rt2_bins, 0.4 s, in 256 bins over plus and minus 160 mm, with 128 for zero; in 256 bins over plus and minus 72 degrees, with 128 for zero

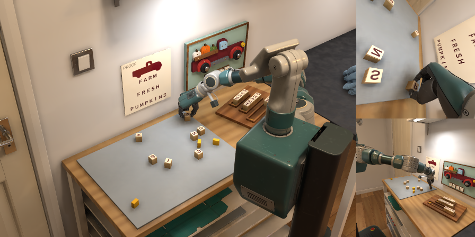R 616 -367 35, 20 -20 -96, 67 74 -1, 11, tips 15 28 124, 16 64 125, 7 43 67, -10 40 59, -21 40 54. Base. Camera -325 937 1220, 48 -64 -60, -80 -61 0

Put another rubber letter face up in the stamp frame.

0 128 128 141 128 128 128 255 128 128 128 128 128 128 128 128 126 128 129 127 128 129 126 128 128 128
